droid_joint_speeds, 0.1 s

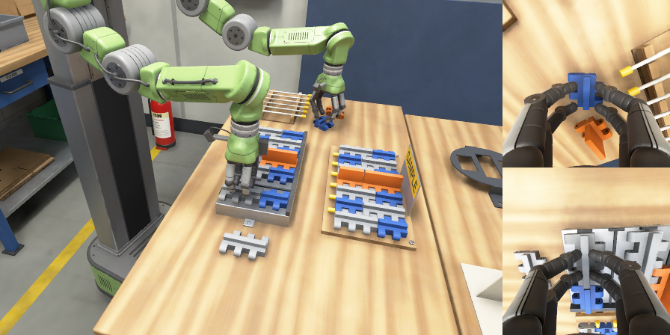R joints 0 7 47 48 132 130 29, 562 -202 915, -2 -1 -100, -24 97 -1, 8, tips 19 -13 146, 18 11 145, -18 12 145, -18 -13 145. L joints 12 27 18 53 138 122 109, 600 309 890, -1 0 -100, -96 28 0, 25, tips 19 20 147, 18 -21 146, -18 -21 146, -18 22 146. Torso joints 788. Base. Camera 877 -775 1434, -37 73 -58, 88 47 3

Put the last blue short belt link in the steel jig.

[0.00, 0.00, 0.10, -0.03, -0.08, 0.12, -0.08, 0.92, 0.000, 0.000, 0.000, 0.000, 0.000, 0.000, 0.000, 0.009, 0.002, 0.000, -0.009, 0.002, 0.00, 0.04, -0.10, -0.05, 0.09, -0.16, 0.09, 0.87, 0.000, -0.019, 0.000, 0.000, 0.026, 0.000, 0.000, 0.021, 0.000, 0.000, -0.022, 0.000, 0.001, 0.000, 0.000, 0.00]
